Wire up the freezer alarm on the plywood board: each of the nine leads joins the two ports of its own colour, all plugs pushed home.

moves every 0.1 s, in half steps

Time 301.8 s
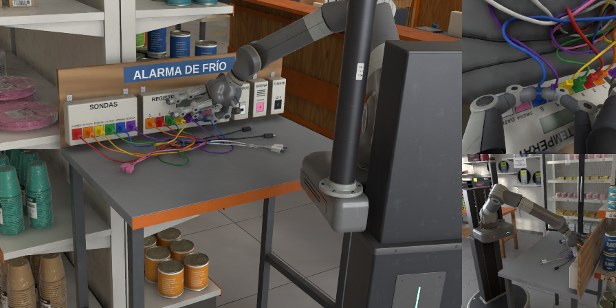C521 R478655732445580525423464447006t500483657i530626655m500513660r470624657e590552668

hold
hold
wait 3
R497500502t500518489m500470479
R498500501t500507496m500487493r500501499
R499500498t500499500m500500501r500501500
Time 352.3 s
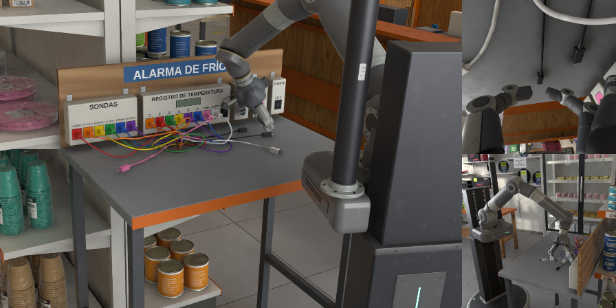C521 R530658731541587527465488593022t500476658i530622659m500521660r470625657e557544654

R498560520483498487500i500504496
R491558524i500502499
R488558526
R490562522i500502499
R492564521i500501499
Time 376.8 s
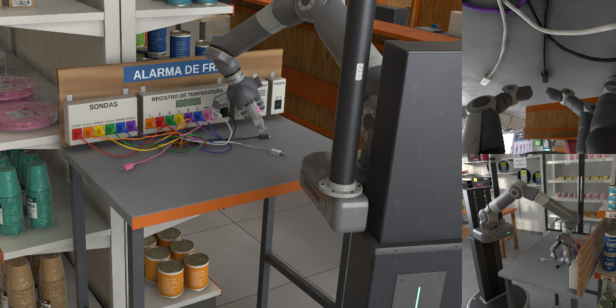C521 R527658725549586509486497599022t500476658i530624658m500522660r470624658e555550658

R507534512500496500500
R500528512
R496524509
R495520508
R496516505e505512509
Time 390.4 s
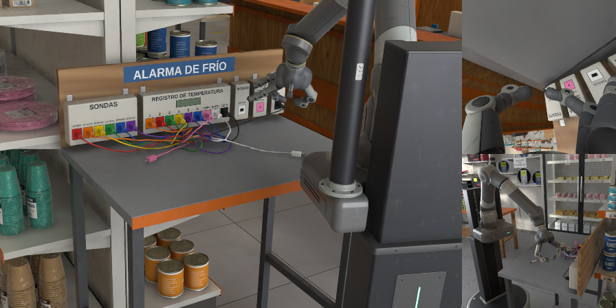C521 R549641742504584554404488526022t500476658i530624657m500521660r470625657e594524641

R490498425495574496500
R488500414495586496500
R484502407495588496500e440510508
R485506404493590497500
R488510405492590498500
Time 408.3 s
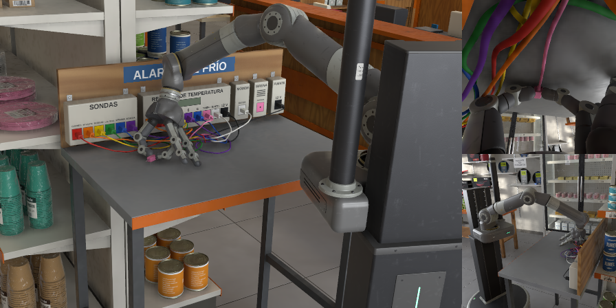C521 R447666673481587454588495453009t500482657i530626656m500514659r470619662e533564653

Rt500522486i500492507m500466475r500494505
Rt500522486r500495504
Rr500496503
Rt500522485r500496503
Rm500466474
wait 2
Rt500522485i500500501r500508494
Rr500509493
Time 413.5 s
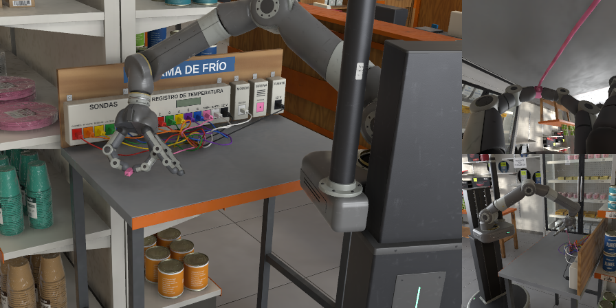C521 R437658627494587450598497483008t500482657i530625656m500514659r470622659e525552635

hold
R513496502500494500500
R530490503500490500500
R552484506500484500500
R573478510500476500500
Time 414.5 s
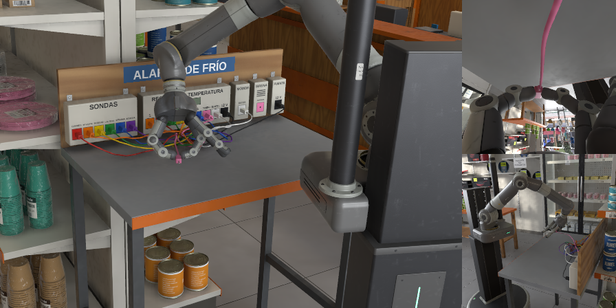C521 R471649634513587452597497522008t500482657i530625656m500514659r470622659e541538638

R600484543499458498500
R599486546499458498500
R597488549501456497500
R593490554501456497500
R590492561501456497500
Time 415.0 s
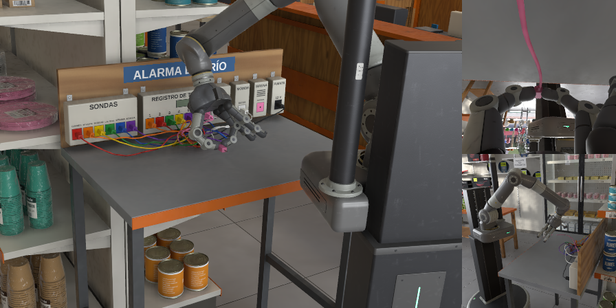C521 R498646647531587461581497559008t500482657i530625656m500514659r470622659e551531638

R587494567501456497500e527492507
R583496569501456497500
R581498573501456497500
R578498577501456497500
R574498582501456497500
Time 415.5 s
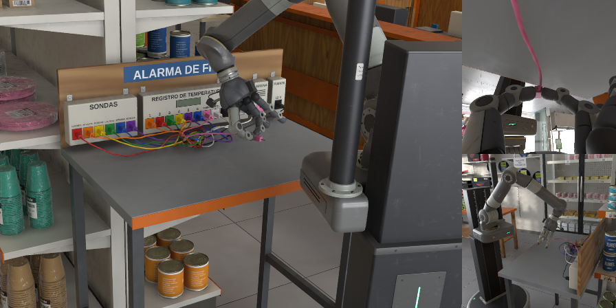C521 R521645667544587478549497587008t500482657i530625656m500514659r470622659e558528639

R569498585501454497500
R564500588502454499500
R560500590500454500500
R557500592500452500500
R551500593502448499500e527496507
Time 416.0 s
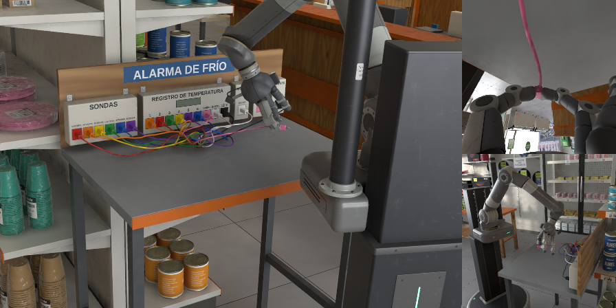C521 R538645692550587498507498600008t500482657i530625656m500514659r470622659e564527640

R544500593503442501500e529494506
R538502591503438501500e529492501
R530502582503442501500
R522504573502446499500
R517502555502460499500
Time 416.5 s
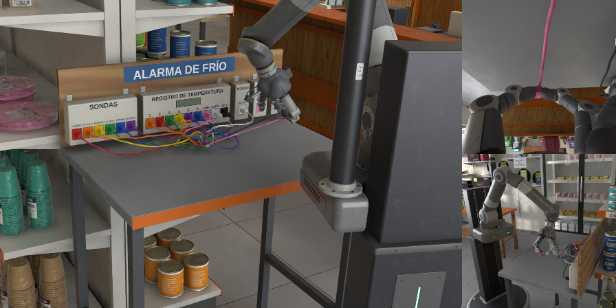C521 R547645717543587525454498589008t500482657i530625656m500514659r470622659e572526642

R510500536503474501500
R505500516
R502500503501496502500
hold
hold
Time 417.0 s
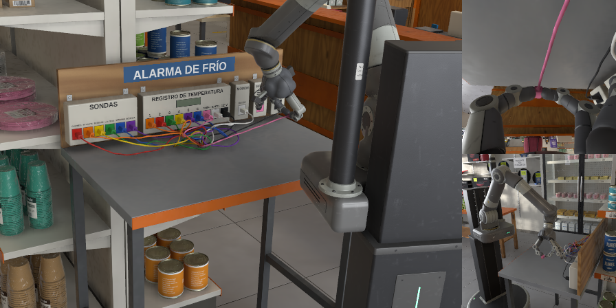C521 R549645721539587531443497582008t500482657i530625656m500514659r470622659e574525642

R501500509500490500500
R501502518500476500500
R504504530501460502500
R506506541501444502500
R504508549499432503500
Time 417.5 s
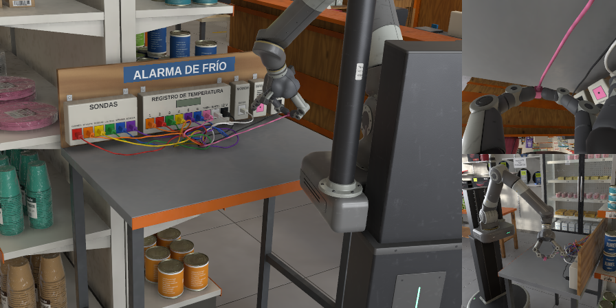C521 R549646728528587541421496562008t500482657i530625656m500514659r470622659e578524641

R501510553498424501500e558498507
R499510549499422503500
R496514544499422503500
R493514535499428503500
R491516528499438503500
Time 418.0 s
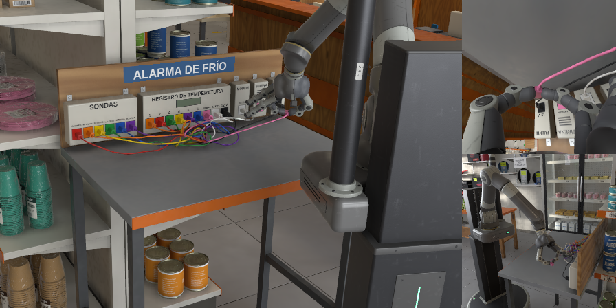C521 R546650740494588548400497495008t500482657i530625656m500514659r470622659e595526645

R489516525499442503500
R488514523498444501500e603562544
R491512524498448501500
R495510519499458503500
R495506512499470503500
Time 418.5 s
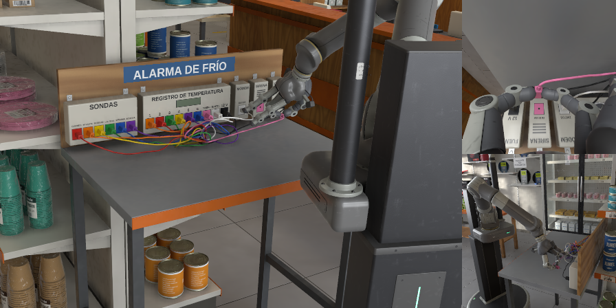C521 R543654746472588538415496448008t500482657i530625656m500514659r470622659e617541656

R498502508499484503500
hold
hold
hold
R492500514
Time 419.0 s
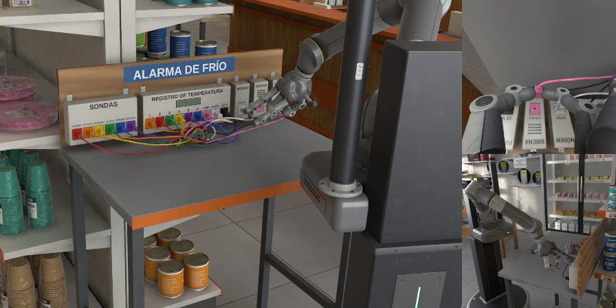C521 R542654747469588536419495442008t500482657i530625656m500514659r470622659e621545657

R483498531501500502500
R479500538
R479500538503500501500
R479500536504500502500
R482502532
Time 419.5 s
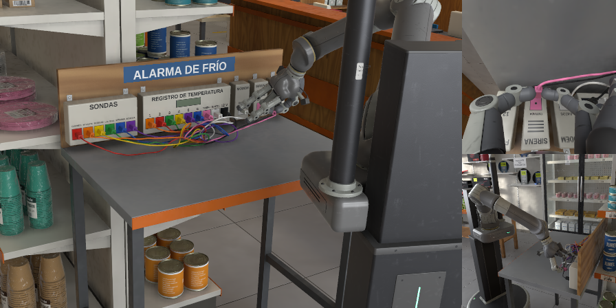C521 R536654756468587537419495442008t500482657i530625656m500514659r470622659e617551663

R486502527
R489502521
R493500511503500501500
hold
hold
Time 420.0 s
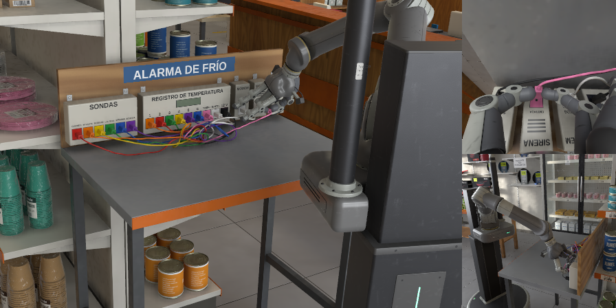C521 R533654761467586538419495442008t500482657i530625656m500514659r470622659e614554666

R500500507
R497500514
R495500515
R494500513
R494500513
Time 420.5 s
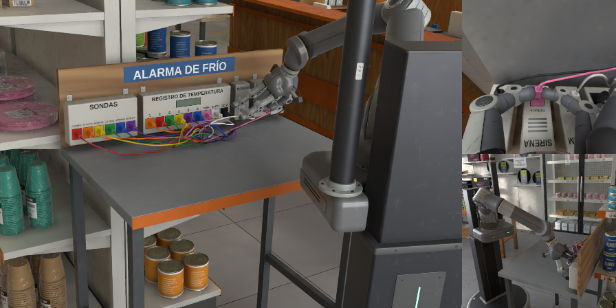C521 R532654763467586538419495442008t500482657i530625656m500514659r470622659e612556667

R493500516
R491498520
R488500523
R488498523
R488498523r500507493
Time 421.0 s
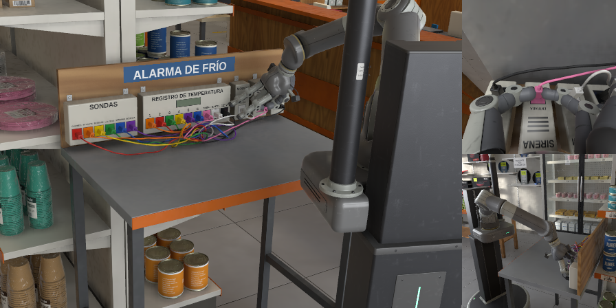C521 R530655766467587538420495441008t500483657i530626656m500514659r470623658e610559669

hold
R489498521r500507493
Rr500507493
hold
Rt500502499i500499501m500483490r500500499
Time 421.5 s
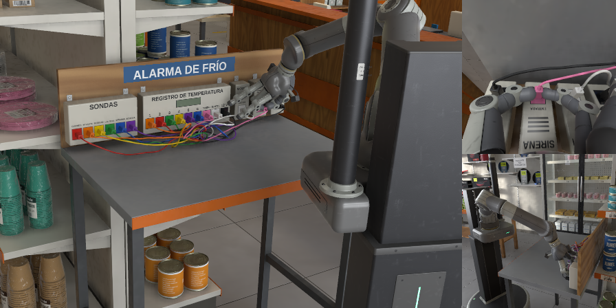C521 R530655766467587538419495442008t500483657i530626656m500514659r470630652e610559669

Rt500486502i500499502m500514501r500497503
R492498518t500484503m500517501r500494506
R497500511t500484502i500498502m500519501r500495505
R497500502t500495500m500507500r500492508
R500500500t500501500i500498502m500499500r500490510
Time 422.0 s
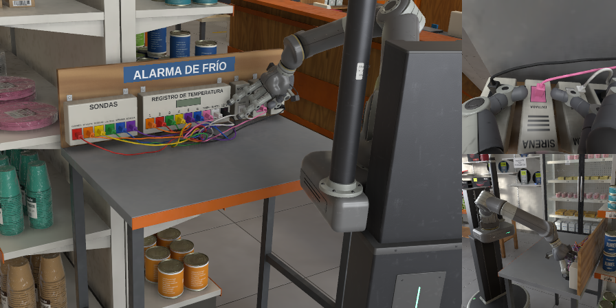C521 R529654768466586538421496439040t500468658i530625657m500531660r470630652e610559670

R503500498t500503499m500496500
R503498498495508503500t500503500r500489509
R504496495494506506500m500498500
R510488489492506510500t500501500r500490508
R515480482489504513500r500490508
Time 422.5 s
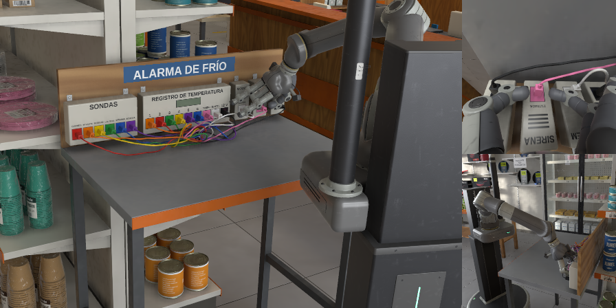C521 R530653766463586536420490441033t500471658i530624657m500527660r470616665e614559669

R516468467488502514500r500505495e548500483
R521456457490502511500r500514488e550486475
R524448442490500503500i500501499r500515487
R524444430492500495500r500512490
R522446419493500488500
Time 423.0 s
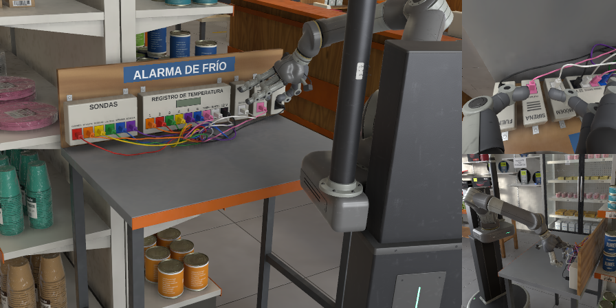C521 R536641752458586529420480443032t500472658i530624657m500527660r470620661e626551660

R521448411494498482500r500505496
R521448406495498480500
R521448406495498480500
R519454414493498481500
R517462427494498482500
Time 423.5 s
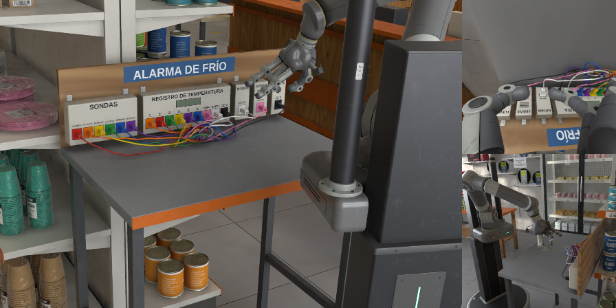C521 R543627728473593525419492442032t500472658i530625657m500527660r470625657e623529641

R512472446496498486500
R507480465497498490500e493482476
R504492484
hold
R500500500
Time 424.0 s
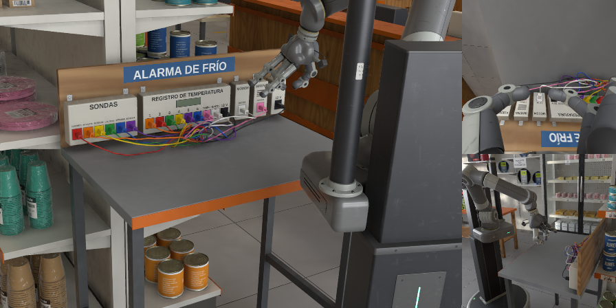C521 R545623719480595524419497442032t500472658i530625657m500527660r470625657e621524634

hold
hold
hold
hold
hold
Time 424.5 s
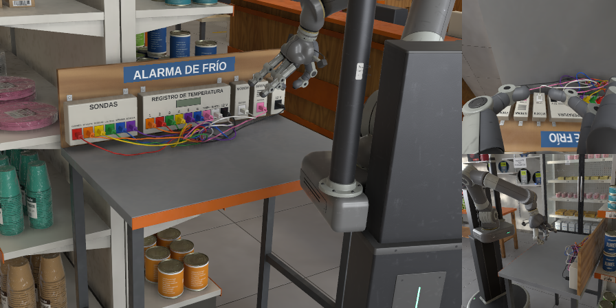C521 R545622719480595523419497442032t500472658i530625657m500527660r470625657e621524634

hold
hold
hold
hold
hold
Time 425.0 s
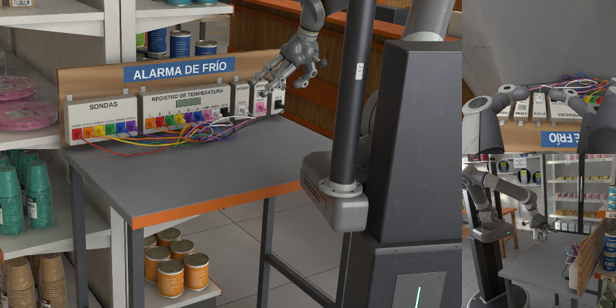C521 R545622719480595523419497442032t500472658i530625657m500527660r470625657e621524634

done
